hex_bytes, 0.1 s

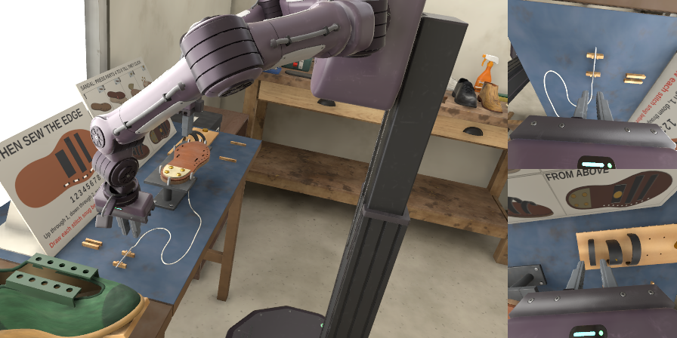R -147 557 1351, 0 100 0, 21 0 98, 27. L -194 586 801, 7 94 33, -98 0 21, 14. Base. Camera 646, 6 44 89, 99 -14 0

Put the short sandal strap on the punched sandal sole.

7FE80283C800800800C03800800800800800800DEA800800800
